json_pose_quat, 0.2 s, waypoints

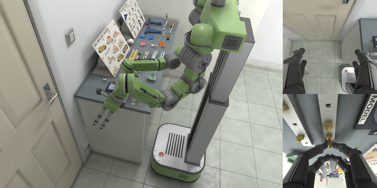R 469 -97 40, 0 -50 -87, 100 0 0, 9, tips 19 -11 146, 18 13 146, -18 6 146, -18 -7 146. L 443 460 298, 46 0 -89, 0 -100 0, 126, tips 18 74 147, 18 -74 147, -18 -74 147, -18 74 147. Base. Camera 134 1037 1085, 16 -68 -71, -97 -26 3
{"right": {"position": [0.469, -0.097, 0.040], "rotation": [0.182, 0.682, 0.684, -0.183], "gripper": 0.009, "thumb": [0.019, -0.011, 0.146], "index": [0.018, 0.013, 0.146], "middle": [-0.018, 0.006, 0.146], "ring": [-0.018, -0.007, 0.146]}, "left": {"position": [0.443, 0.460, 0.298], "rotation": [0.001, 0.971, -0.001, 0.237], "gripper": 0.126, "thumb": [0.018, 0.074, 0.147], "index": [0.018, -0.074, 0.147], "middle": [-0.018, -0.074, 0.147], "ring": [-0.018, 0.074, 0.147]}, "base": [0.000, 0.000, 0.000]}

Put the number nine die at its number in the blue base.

{"right": {"position": [0.469, -0.097, 0.042], "gripper": 0.000, "thumb": [0.019, 0.002, 0.140], "index": [0.018, -0.005, 0.138], "middle": [-0.018, -0.013, 0.136], "ring": [-0.018, 0.011, 0.136]}}
